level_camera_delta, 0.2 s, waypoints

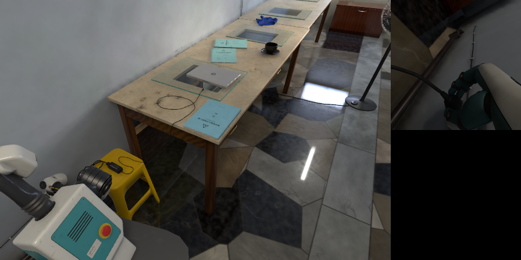R -890 1239 751, -31 94 17, -49 -1 -87, 22, tips 16 28 124, 24 64 125, 7 67 124, -10 43 56, -22 42 51. Base. Camera 1579, -1 65 76, 100 2 0

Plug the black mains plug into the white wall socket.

R499500500500500500485t501526491i498487496m499488495r500500500l501499500 B500500500
